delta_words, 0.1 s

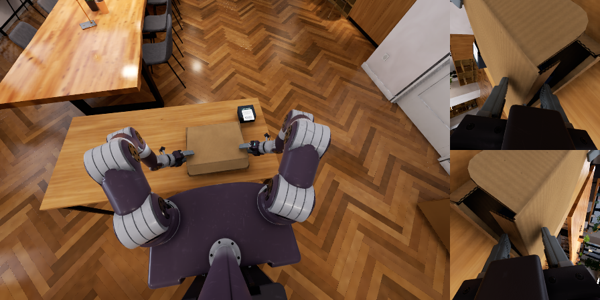R 120 878 454, -71 65 27, -65 -75 10, 56. L -218 879 406, 60 65 47, -58 75 -30, 58. Base. Camera 1004, 0 89 45, 100 0 0

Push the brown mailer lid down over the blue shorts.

R left 1 down 4 near 1 tipaway 0 close 1 L right 1 down 3 tipaway 0 close 1 B500500500
